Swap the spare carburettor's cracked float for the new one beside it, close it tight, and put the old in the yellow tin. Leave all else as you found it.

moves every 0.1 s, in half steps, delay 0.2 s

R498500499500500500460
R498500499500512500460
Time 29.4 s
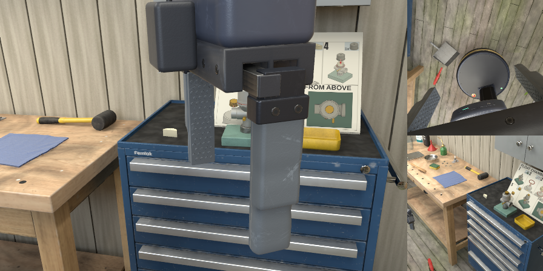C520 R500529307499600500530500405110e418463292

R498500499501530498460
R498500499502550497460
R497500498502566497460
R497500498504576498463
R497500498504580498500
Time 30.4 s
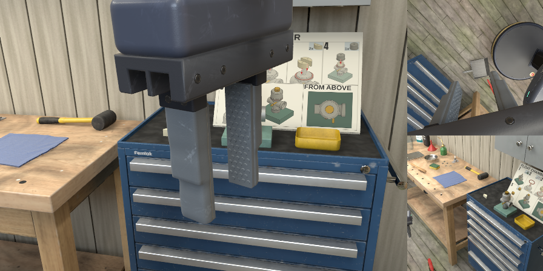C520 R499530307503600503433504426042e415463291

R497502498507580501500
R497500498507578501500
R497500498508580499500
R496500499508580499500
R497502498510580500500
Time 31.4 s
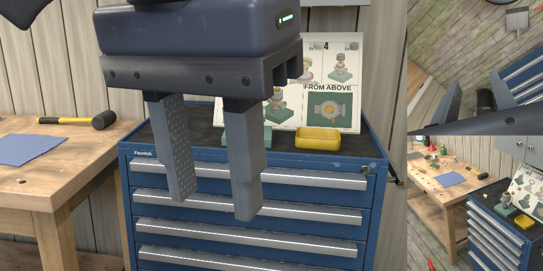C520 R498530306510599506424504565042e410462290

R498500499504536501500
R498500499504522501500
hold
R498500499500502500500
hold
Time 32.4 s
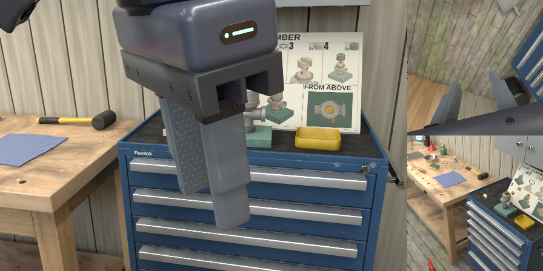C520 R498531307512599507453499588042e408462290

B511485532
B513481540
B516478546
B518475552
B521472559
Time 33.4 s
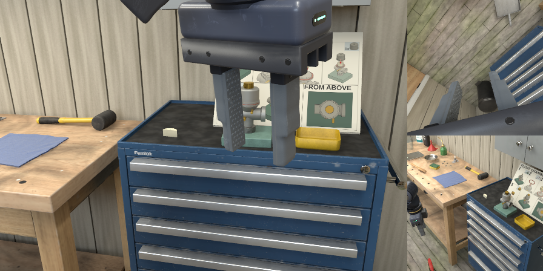C520 R509531330508599511425499566042e429462283

B529462581
B529463581
B530462583
B529463581
B529462581
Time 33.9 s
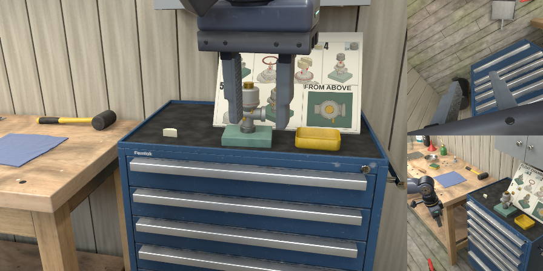C520 R512531351505599513408499540042e450462282

B528464577
B527466574
B525467571
B523469567
B521471561
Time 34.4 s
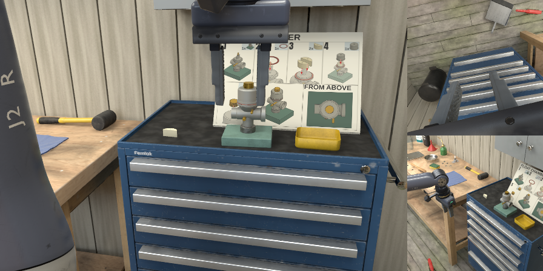C520 R508531373501599514401499511042e469462289

B519474555
B517477549
B515480543
B512483535
B509487527
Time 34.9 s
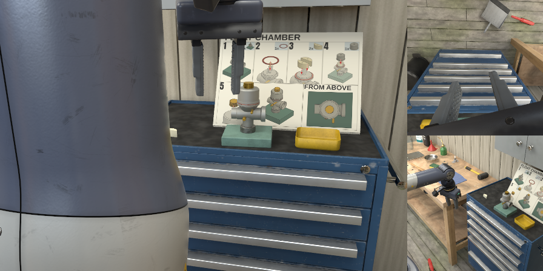C520 R501531387498599514401499489042e482462297

B506491520
B504495511
hold
hold
hold
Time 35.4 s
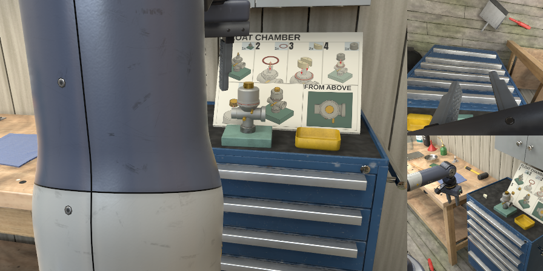C520 R498531392497599513402499481042e487462301

B501499501
B504495503
B509488507
B515481513
B521474518
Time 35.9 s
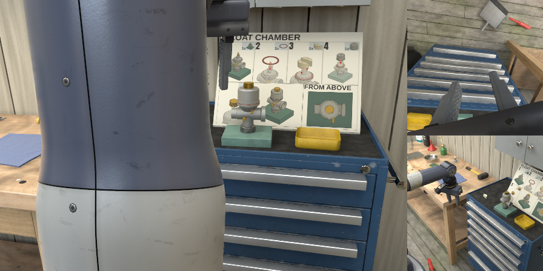C520 R498530392497599513402499481042e488462302

B527468521
B532462525
B535457529
B537454531
B541451533
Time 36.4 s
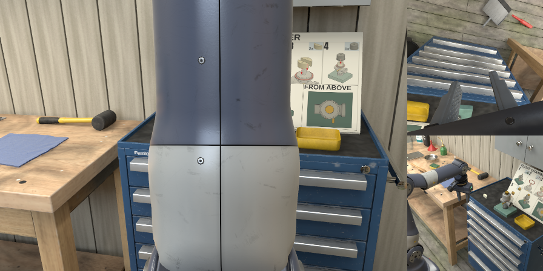C520 R506531408496599513404499473042e501462315

B544449534
B544449534
B543448535
B542449535
B542450534
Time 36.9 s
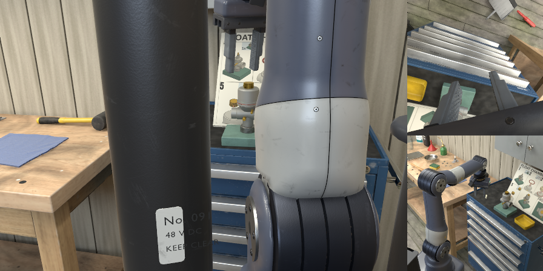C520 R516531433494599512408499461042e523462340

B539454531
B535457528
B531462525
B527468522
B521475517
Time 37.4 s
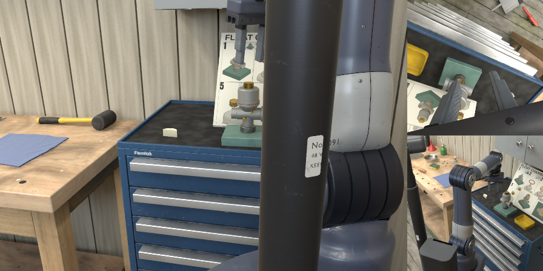C520 R523531457492599511413499450042e541462366

B515481513
B510488508
hold
hold
hold
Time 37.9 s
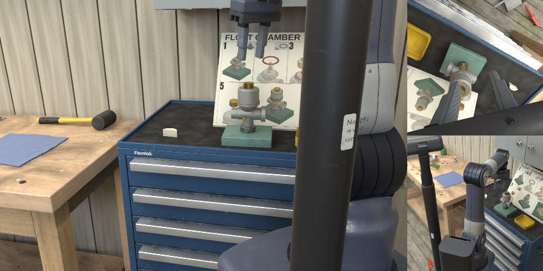C520 R525531468492599511416499446042e548462380

hold
hold
hold
hold
R501512521497502498500
R502526545494506498500
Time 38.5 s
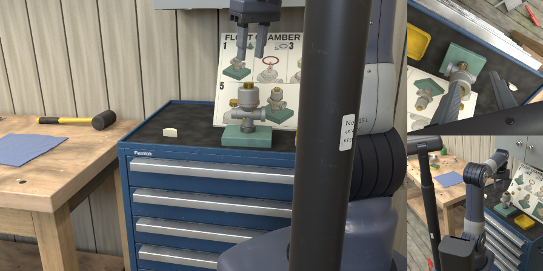C520 R524531468492599511416499446042e548462380

R502540568491508495500
R502544581492508494500
R501546582492508494500
R502542574492508494500
R503534551494506495500
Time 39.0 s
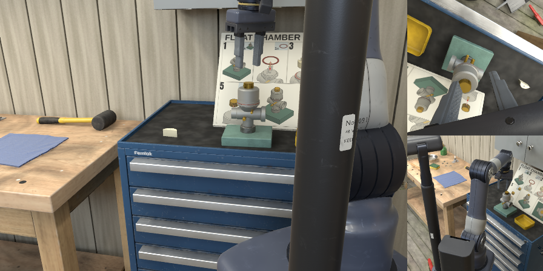C520 R524538482496600506413499450042e545465397

R502528530497504498500
R503516512498502499500
hold
R501498498
hold
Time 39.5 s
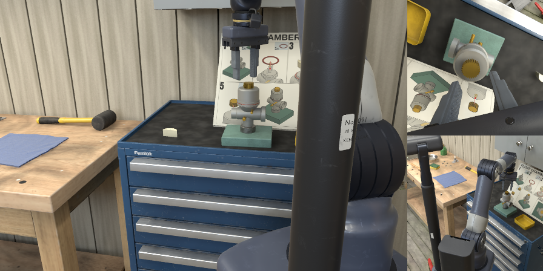C520 R524547494500600500411500455042e542471414

hold
hold
hold
R502498497
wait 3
R507506488500502500494
R512514479
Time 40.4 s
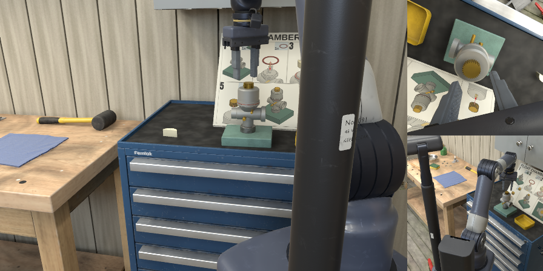C520 R525547494500600500411500455042e542471413

R512518482
R507518491
R502512494
hold
hold
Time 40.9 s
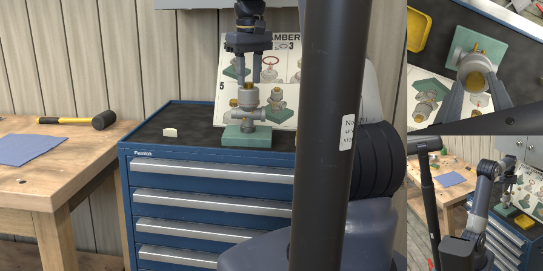C520 R527551491500600500410500456036e543470411

hold
R501500498500502500464
hold
hold
hold
hold
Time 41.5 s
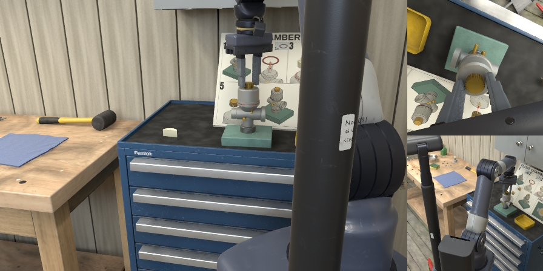C520 R527551491500600500410500456027e543470411

hold
R500498500500474500500
R501498498500432500500
R501498498500402500500
R501498498500394500500
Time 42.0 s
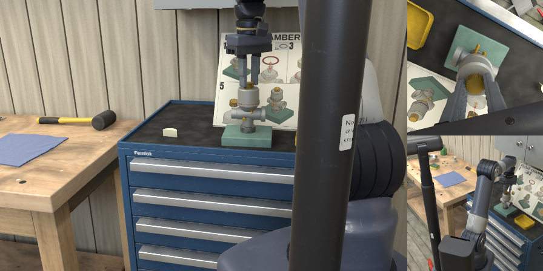C520 R527551491500600500418500443025e543470411

R501498498500392500500
R501498498500390500500
R501498498500390497500
R500498497500392497500
R500498497500392500500
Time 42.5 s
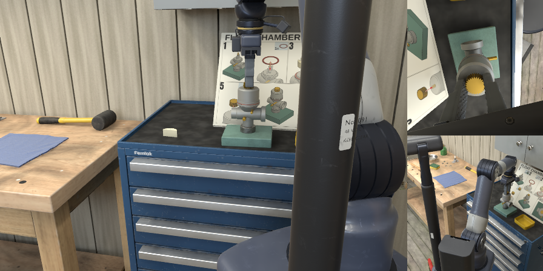C520 R527551491500600500504500400025e543470411

R501498496500392500500
R501498496498392499500
R501498496498392499500
R501498496498392499500
R501498496498394499500
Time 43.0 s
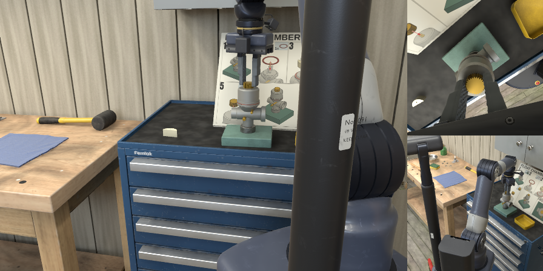C520 R527551491500600500588500453025e543470411

R502498494498394499500
R504498495500392497500
R504498495500390497500
R504498495500394497500
R504498495500394497500
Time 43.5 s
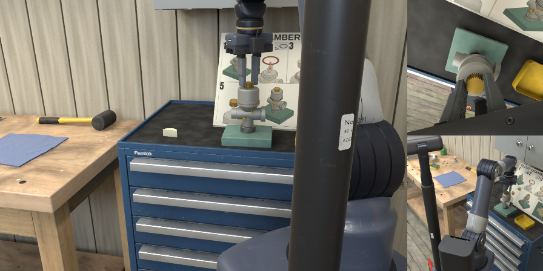C520 R526551491499600500586501551025e543470411

R504498495500394497500
R505498497500392497500
R505498497500392497500
R505498497501390498500
R504498498501394498500
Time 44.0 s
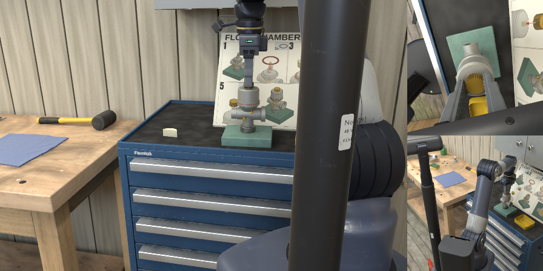C520 R526551491499600500501500600025e543470411

R504498498501394498500
R504498498501392498500
R504498498501392498500
R504498498501392498500
R504498498501418498500
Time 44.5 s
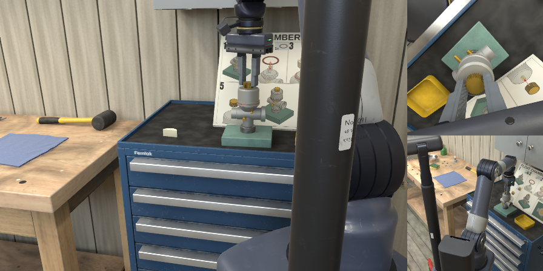C520 R526551491499600500415500552025e543470411

R503498500501460498500
hold
hold
R503498500500500500510
R503498500500500500508
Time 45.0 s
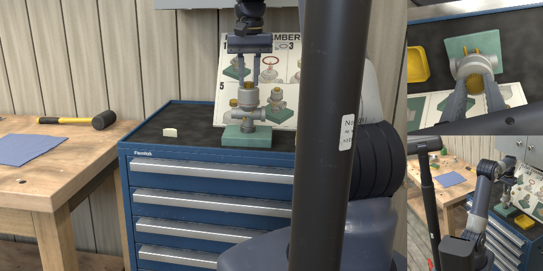C520 R527551491500600500400500507025e543470411

hold
hold
R501500498500506500500
R501500498500544500500
R501500498500586500500
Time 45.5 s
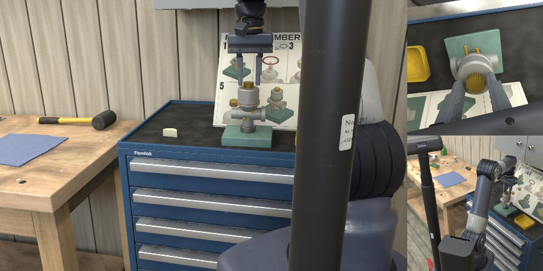C520 R527551491500600500400500508033e543470411

R501498498500604500500
R501498498500608500500
R501498498502610501500
R501500498502608501500
R501500498499608502500
